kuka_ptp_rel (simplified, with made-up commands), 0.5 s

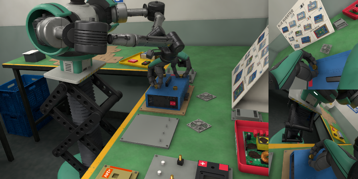R joints 100 32 -105 92 129 -75 -93, 405 -41 90, 0 0 -100, -80 60 -1, 18, tips 15 30 124, 24 63 125, 6 63 126, -10 40 66, -22 39 59. L joints 95 39 -101 118 45 -87 102, 484 97 88, 1 2 -100, -95 -32 -1, 18, tips 15 -30 124, 24 -63 125, 6 -63 125, -10 -40 66, -21 -39 60. Torso joints 242. Base. Camera 681 -938 492, -36 84 -41, 93 36 -8

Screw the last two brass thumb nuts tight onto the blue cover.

R: PTP_REL {A1 4.42, A2 10.30, A3 -4.79, A4 13.00, A5 -4.16, A6 21.44, A7 27.92}
R: GRIP(0.0)
R: SET_thumb({thumb_x 1.0, thumb_y 6.0, thumb_z -1.7})
R: SET_index({index_x -0.7, index_y -4.8, index_z -0.6})
R: SET_middle({middle_x 0.0, middle_y -6.4, middle_z -1.2})
L: PTP_REL {A1 3.72, A2 10.37, A3 -3.42, A4 3.30, A5 2.35, A6 24.44, A7 -30.87}
L: GRIP(0.0)
L: SET_thumb({thumb_x 1.3, thumb_y -11.1, thumb_z -2.5})
L: SET_index({index_x 0.1, index_y 6.6, index_z 0.2})
L: SET_middle({middle_x 0.0, middle_y 6.5, middle_z -1.3})
L: SET_ring({ring_x 0.0, ring_y 0.0, ring_z -1.1})
SET_torso({t1 -2.1})
